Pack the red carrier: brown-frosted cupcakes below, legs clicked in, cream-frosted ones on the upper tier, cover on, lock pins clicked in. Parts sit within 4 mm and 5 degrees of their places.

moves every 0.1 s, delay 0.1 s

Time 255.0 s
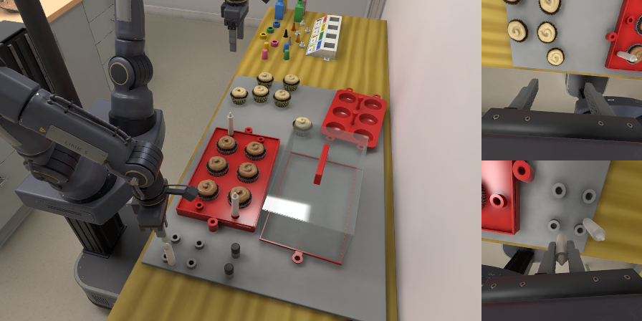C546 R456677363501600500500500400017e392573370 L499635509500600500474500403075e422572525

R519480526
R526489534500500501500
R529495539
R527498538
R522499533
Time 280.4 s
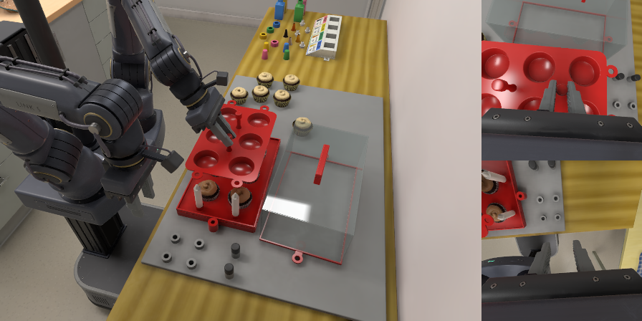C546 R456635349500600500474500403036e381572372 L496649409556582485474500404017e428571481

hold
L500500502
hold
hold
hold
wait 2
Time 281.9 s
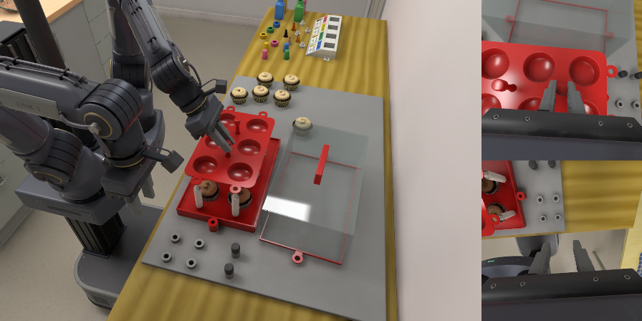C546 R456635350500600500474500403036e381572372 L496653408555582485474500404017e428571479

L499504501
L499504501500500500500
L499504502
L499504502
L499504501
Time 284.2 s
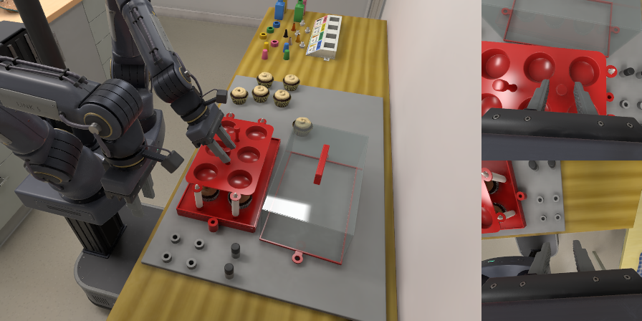C546 R456635349500600500474500403036e381572372 L496658408555582485474500403040e428572476

L506465509500500501539
L515464518501501503500
L524468526501501504500
L530477533502502506500
L532484536502502507500
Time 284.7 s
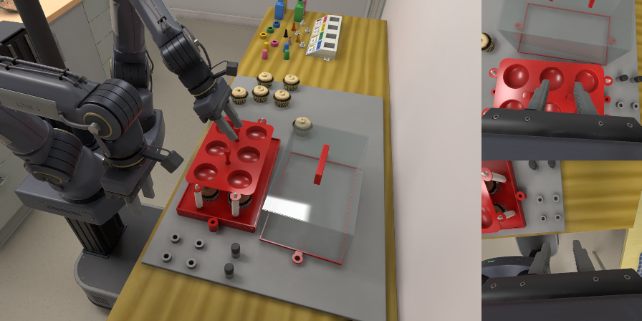C546 R456635350500600500474500403036e381572372 L502642415552584486473500404040e431570487

L535489539502502508500
L536494540502502508500
L536497540503502508500
L535499540503502507500
L535501539503502507500
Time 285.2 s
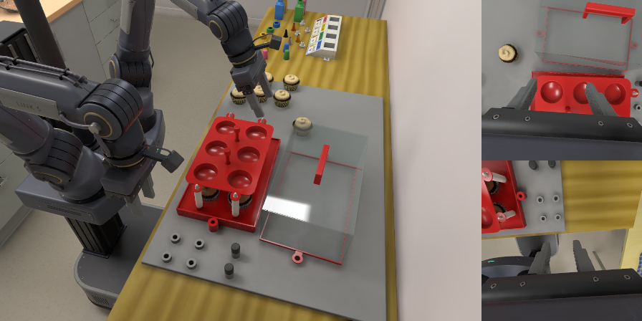C546 R456634350500600500474500403036e381572372 L520637434539591487469500405079e440572494

L535503539503502508500
L535507539503503508500
L534512538502503507500
L532519537503502507500
L529525533503502506500
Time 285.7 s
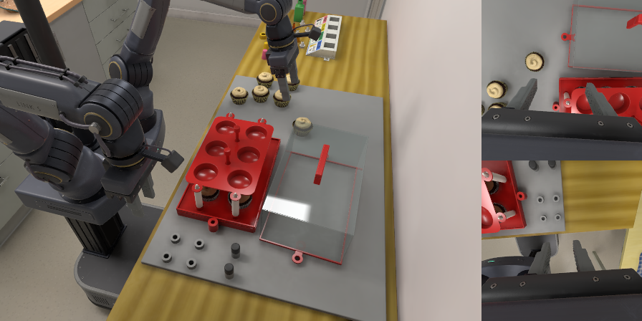C546 R456634350500600500474500403036e381572372 L539641455525596490465500406079e454579495

L526533529503502506500
L521539525502501505500
L515545519502501505500
L511547514502501504500
L506545508
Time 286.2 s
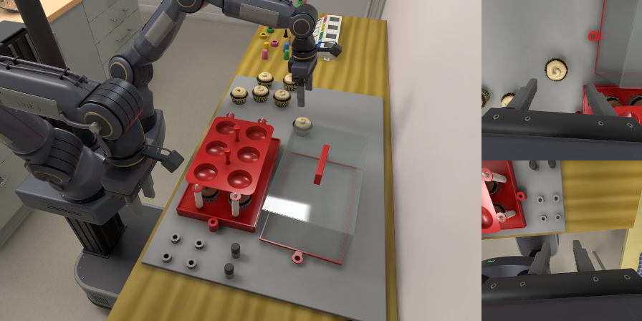C546 R456634350500600500474500403036e381572372 L552659469513599494462500407079e470590494

L503537504
L500525502500500500500
L499515501
L499507500
hold
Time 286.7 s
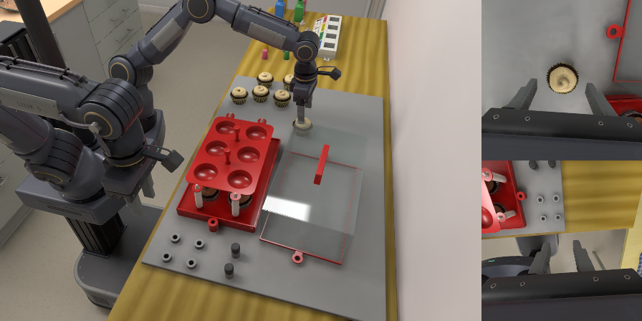C546 R456634350500600500474500403036e381572372 L554676471511599495461500408079e475596494

hold
L499499501
hold
L499503500
L498509499
L498517500
L499523500
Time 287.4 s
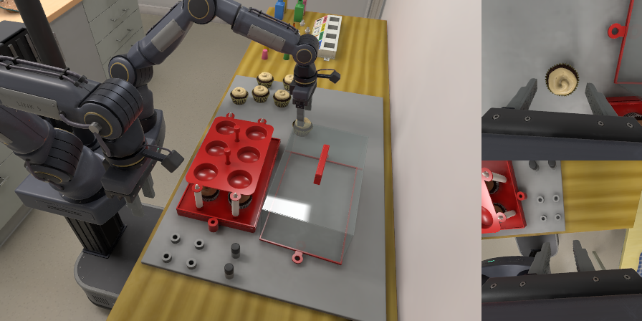C546 R456634350500600500474500403036e381572372 L554679471511599495462500408079e476596494

L499522500
L499515500
L499508501
L499503501
hold
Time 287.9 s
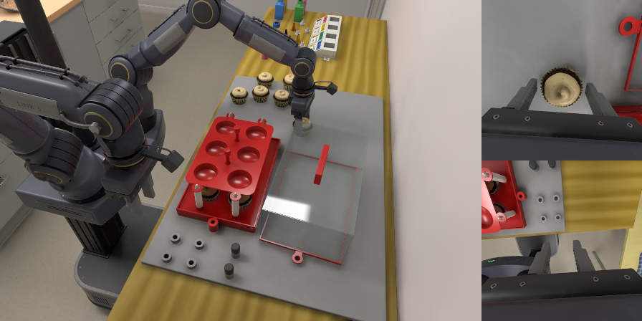C546 R456634350500600500474500403036e381572372 L554688471511599495462500408079e478599493

hold
L499499500500500500480
hold
hold
hold
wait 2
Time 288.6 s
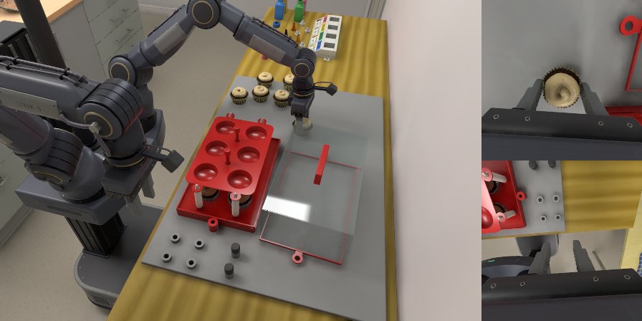C546 R456634350500600500474500403036e381572372 L554689471511599495462500408059e478599493

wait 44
L499496501
L499490501
L499479500
L499466499
L497454497500501499500
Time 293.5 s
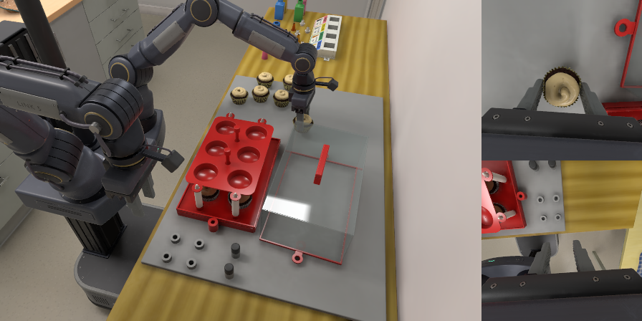C546 R456634350500600500474500403036e381572372 L554683471511599495462500408059e477598494

L495449495500503499500
L492448491500504500500
L490450486500505501500
L486453480500505500500
L481459474500506500500
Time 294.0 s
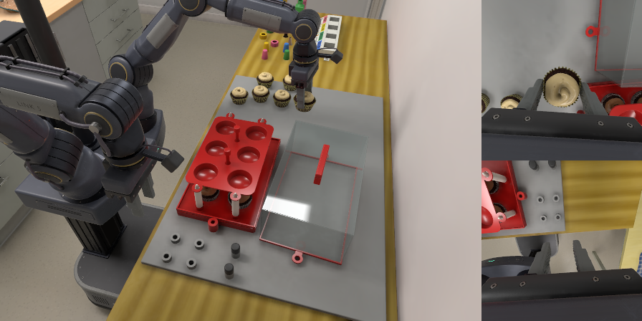C546 R456634350500600500474500403036e381572372 L551657466511599495456500410059e470591494

L476467467500507500500
L473478462500508500500
L470489458500508500500
L469498457500509500500
L469504457500509501500
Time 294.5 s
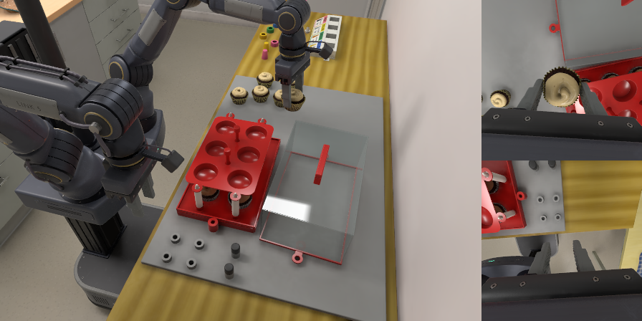C546 R456634350500600500474500403036e381572372 L537645446510599493444500417059e463585489

L469508457500509501500e490496482
L470511458500508500500
L469512456499508500500
L470511458499508500500
L470511459500508500500
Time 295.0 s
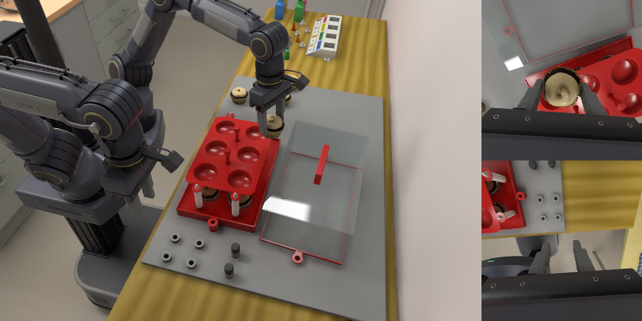C546 R456634350500600500474500403036e381572372 L521650423509599492432500427059e458583480

L470511458500508500500
L470511458500508500500
L471511461499507500500
L475509466499506500500
L481506475500504500500
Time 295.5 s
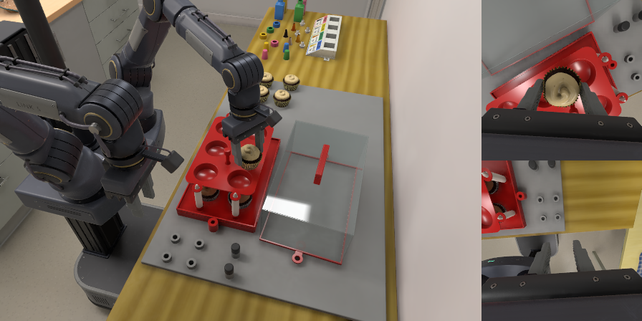C546 R456635349500600500474500403036e381572372 L508656403508599491423500436059e455585469

L487504484500502500500
L493502492
hold
hold
hold
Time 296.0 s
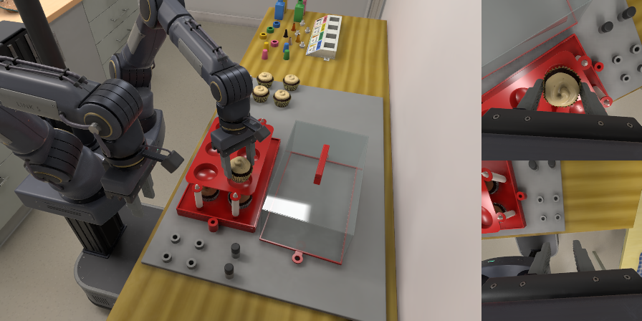C546 R456634350500600500474500403036e381572372 L502658394507599491421500439059e454586464

hold
hold
L500504502
L500510502
L500515502
L499516501
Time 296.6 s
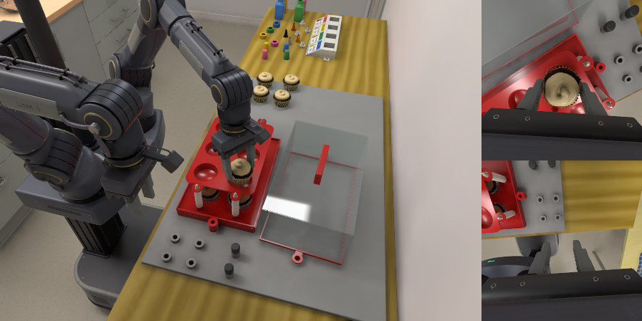C546 R456635350500600500474500403036e381572372 L502661395507599491421500439059e454587464

L499514501
L499509501500501500516
hold
hold
hold
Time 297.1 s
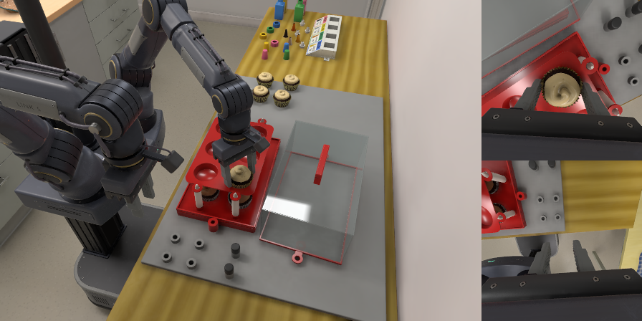C546 R456635349500600500474500403036e381572372 L502666395507599491420500440072e455588463

hold
hold
L499493502
L500484502
L501470504
L503460508500499500504
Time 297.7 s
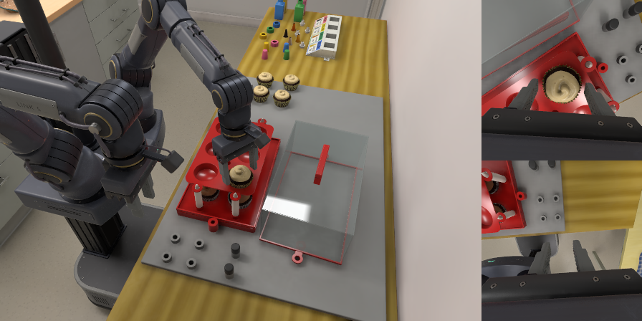C546 R456635349500600500474500403036e381572372 L502662395507599491420500440075e455587464

L510462518500498500500
L518470529500497500500
L525488539501496501500
L529502544501495501500
R499499501 L529511548501495501500
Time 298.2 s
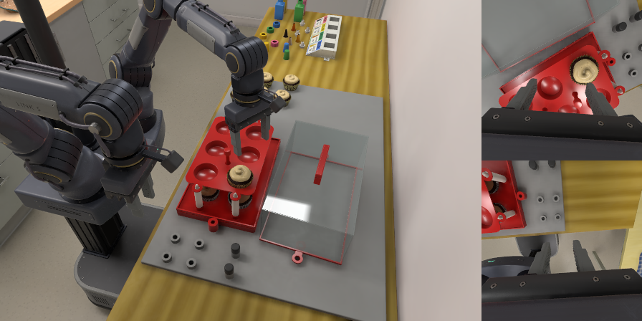C546 R456634350500600500474500403036e381572372 L509648406507599491423500436079e455584471

L527514548501495501500
L525514548502495501500
L524514550502495501500
L522514551501495501500
L520514550501495501500
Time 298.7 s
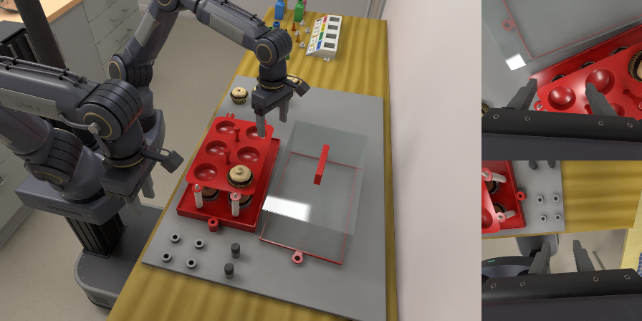C546 R456634349500600500474500403036e381572372 L525656433505600495430500429079e460584482

L518514551501494501500
L517515553501494501500
L515514552501495501500
L512514552501495501500
L511514554501495501500
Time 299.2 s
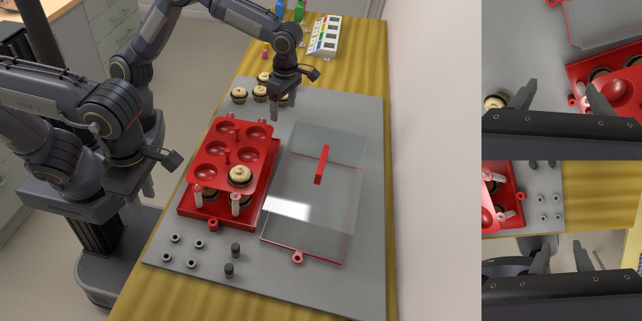C546 R456634350500600500474500403036e381572372 L535664460504600497437500422079e463585493

L509514555501495501500
L507514555502495501500
L505515555502495501500
L503514555501495501500
L502513554501495501500
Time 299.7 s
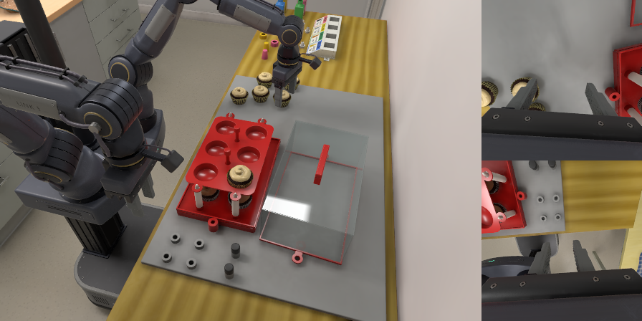C546 R456634350500600500474500403036e381572372 L539672489501600499444500417079e465586503

L501511548501496501500
L501510540501497501500
L500507529500498500500
L499504517500499500500
L499501508
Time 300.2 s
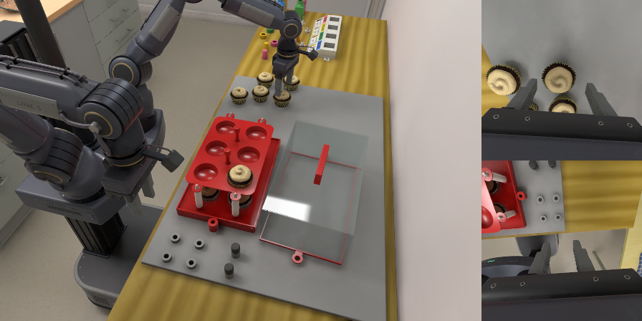C546 R456634350500600500474500403036e381572372 L540677510500600500449500414079e467589511

hold
hold
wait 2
L499499499
hold
L499499499
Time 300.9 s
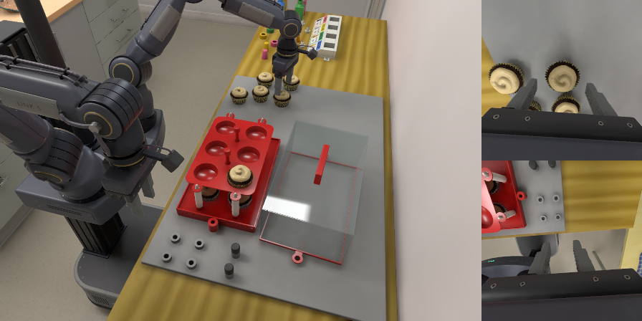C546 R456634350500600500474500403036e381572372 L540678511500600500449500414079e467589512

hold
hold
hold
L498506500
L498514500
L499521500
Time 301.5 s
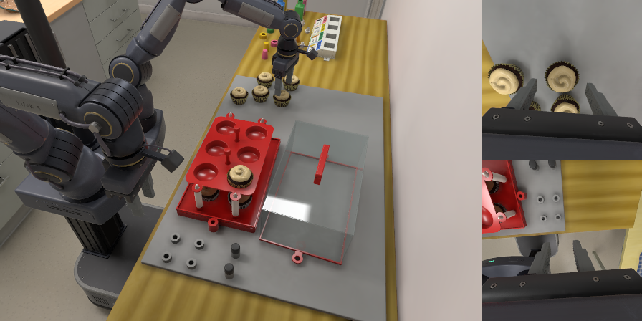C546 R456634350500600500474500403036e381572372 L540678510500600500449500414079e467589512

L499524500
L499520500
L499511500
L499505500
hold
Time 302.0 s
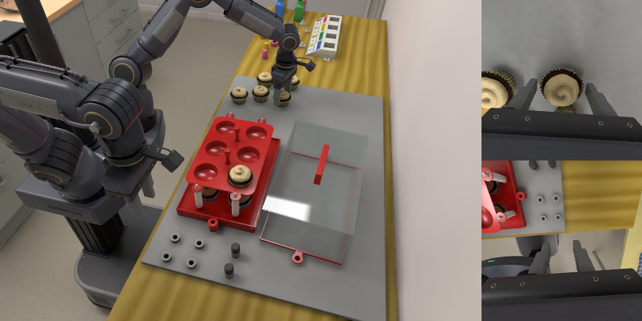C546 R456634350500600500474500403036e381572372 L540689510500600500449500414079e471592512

hold
L499499500500500500480
hold
hold
hold
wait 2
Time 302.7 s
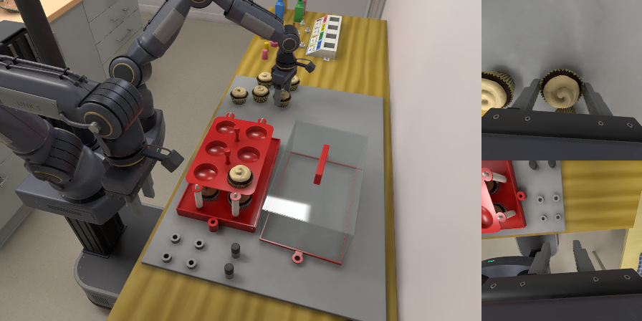C546 R456634350500600500474500403036e381572372 L540689510500600500449500414062e471593512

L499499500500500500497
hold
L499498500
L498494500
L497488498
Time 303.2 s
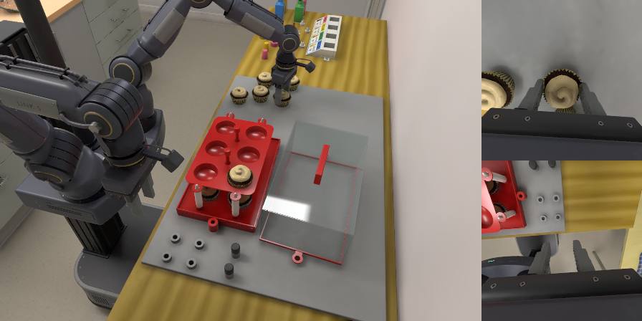C546 R456634350500600500474500403036e381572372 L540689510500600500449500414057e471593512

L492483488
L485479477500500499503
L479476467
L475474462500500500500
L473472458
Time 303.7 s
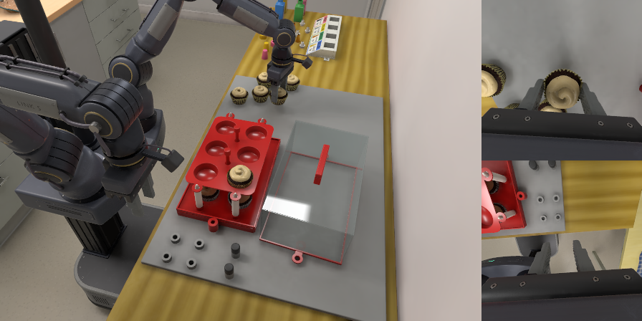C546 R456634350500600500474500403036e381572372 L534680502501600500449500414059e464586510

L473471458500500501497
L473472457
L473473457500500500496
L473473459500499500508
L473473459
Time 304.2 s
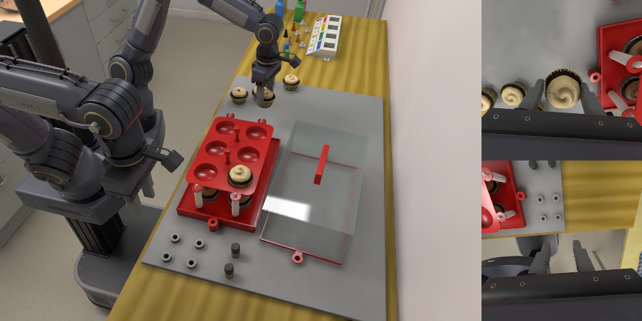C546 R456634350500600500474500403036e381572372 L521666479500600500449500414056e452578505

L473474459
L473473458e486493489
L473473458
L472473457
L472475457
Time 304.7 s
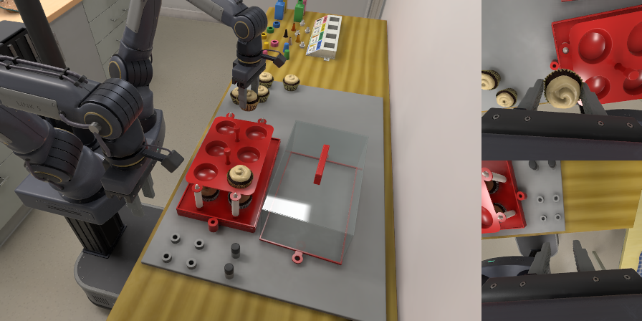C546 R456634350500600500474500403036e381572372 L507652457500600500450501413058e444574501

L472478457
L471484455
L471492456
L475506461
L479518467
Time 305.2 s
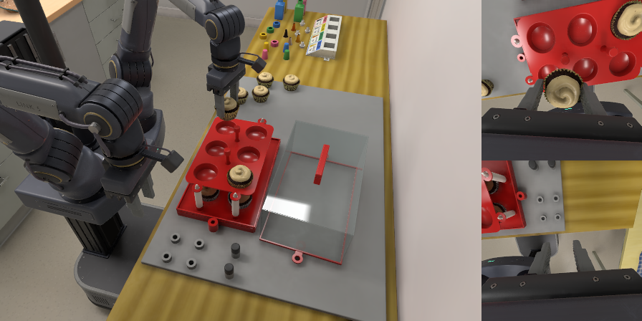C546 R456634350500600500474500403036e381572372 L492643434500600501450501413058e442573493

L486529479
L492533489
L496527496
L498517500
L499507501
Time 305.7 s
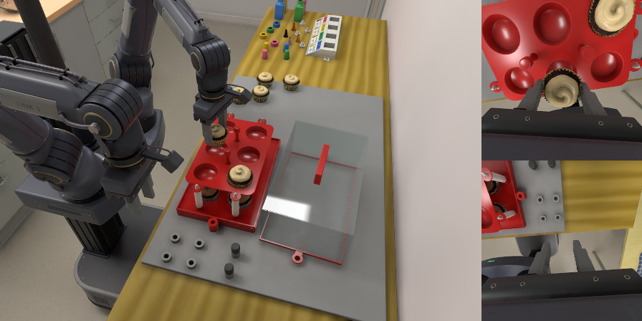C546 R456634349500600500474500403036e381572372 L486656423500600501450501413058e443574485

hold
hold
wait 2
L499499502
L500499503
hold
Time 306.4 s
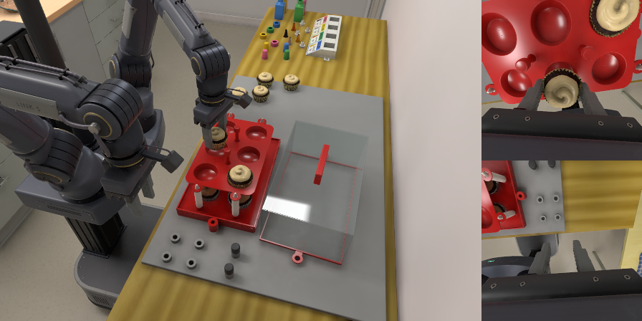C546 R456634350500600500474500403036e381572372 L485658423500600500450500413058e444574484

hold
hold
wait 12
L499505501
L499511501
L499516501
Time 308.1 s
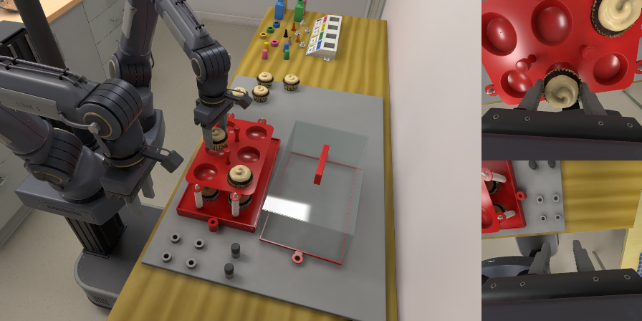C546 R456634350500600500474500403036e381572372 L486660423500600500450500413058e444575484

L499517501
L499513501
L499508501499500500517
L500503501
hold
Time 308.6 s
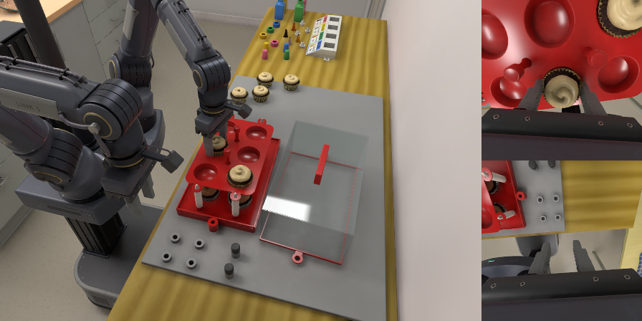C546 R456634349500600500474500403036e381572372 L486666423500600500450500413058e446576483

hold
hold
hold
hold
hold
L499494501
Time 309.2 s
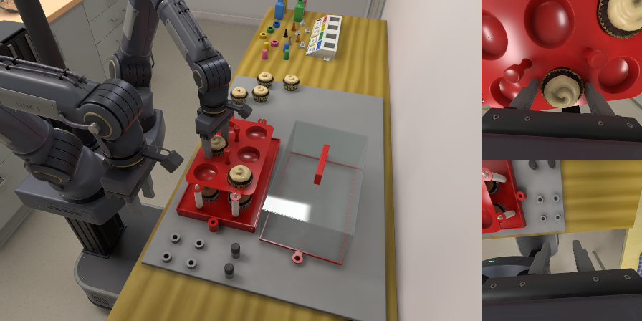C546 R456634350500600500474500403036e381572372 L486667423500600500450500413075e446576483

L499485501
L499472503
L500463507
L502464518
L504471529500500500504
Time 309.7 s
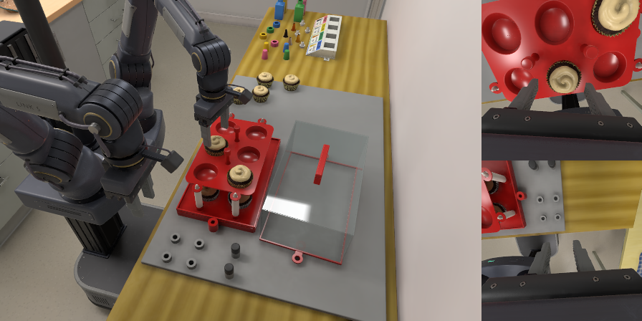C546 R456634349500600500474500403036e381572372 L486654425500600499450500413075e443574486

L506487541
L507503549
L507513552
L507516551
L507518551
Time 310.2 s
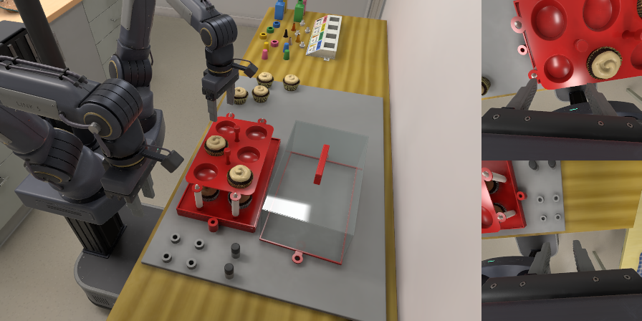C546 R456634350500600501474500403036e381572372 L489653447500600499450499413079e439571501

L508518550501500500500
L508517549
L508517551
L507517550
L507517549
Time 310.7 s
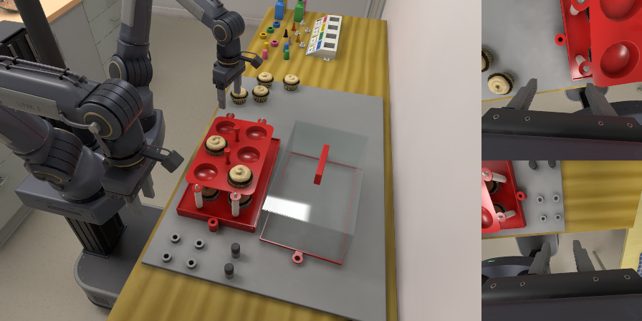C546 R456634350500600500474500403036e381572372 L494663474500600500450500413079e435572512

L507518550
L507518551
L507517549
L507516549
L507515544
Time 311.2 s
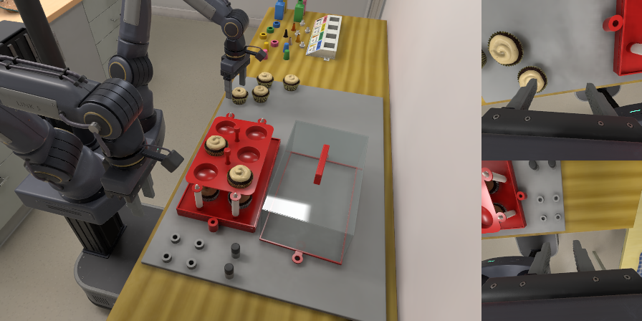C546 R456634350500600500474500403036e381572372 L498672500500600500450500413079e434573518

L505513536
L503508524
L501504515
L500502507
hold
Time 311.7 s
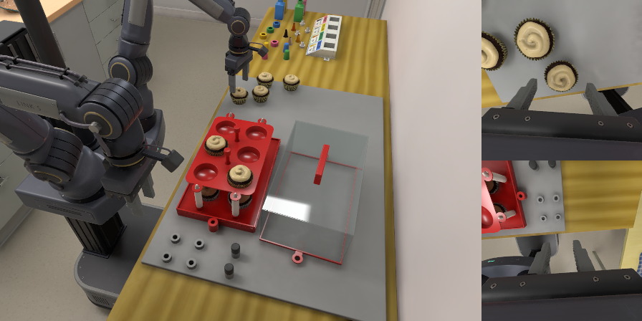C546 R456634350500600500474500403036e381572372 L501677514500600500450500413079e436574519

hold
L499499500500501500500
hold
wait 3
L499499499
hold
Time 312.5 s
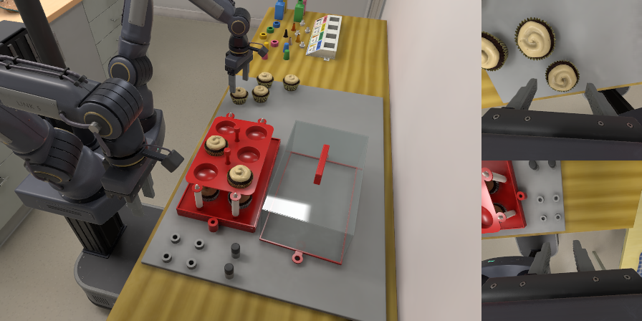C546 R456634350500600500474500403036e381572372 L501677514500600500449500414079e437574519

L499500499
hold
hold
hold
L499506500
L499513500
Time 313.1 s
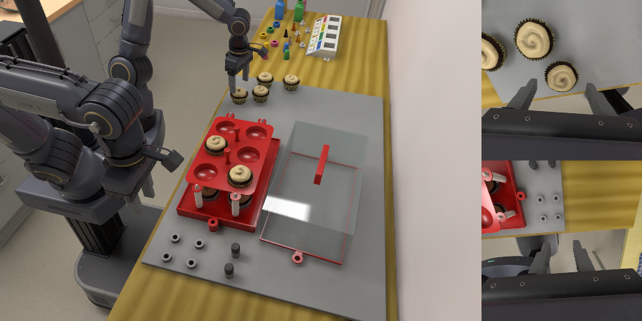C546 R456634350500600500474500403036e381572372 L501678514500600500449500414079e437574519

L499520501
L500524501
L500519500
L499512500
L499505500
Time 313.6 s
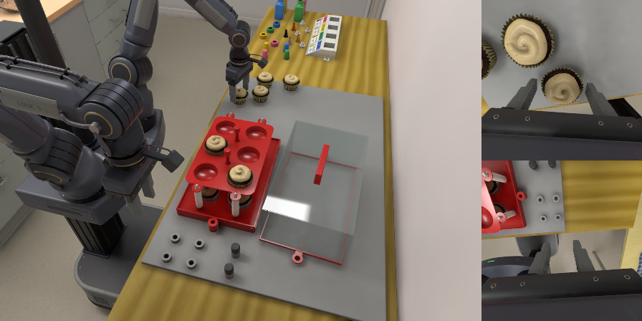C546 R456634350500600500474500403036e381572372 L501688514500600500449500414079e443576518

hold
L499499500
L499499500500500499480
hold
hold
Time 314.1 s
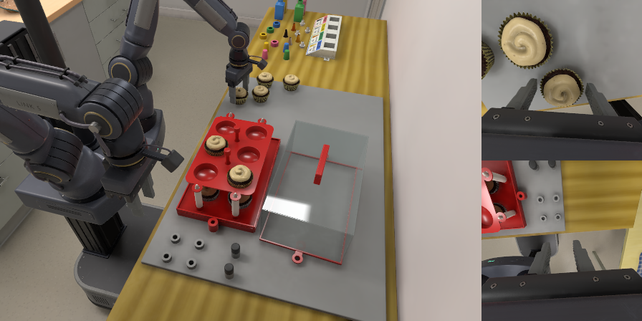C546 R456634350500600500474500403036e381572372 L501689514500600500449500414079e444576517

hold
hold
hold
L499499500500500500497
hold
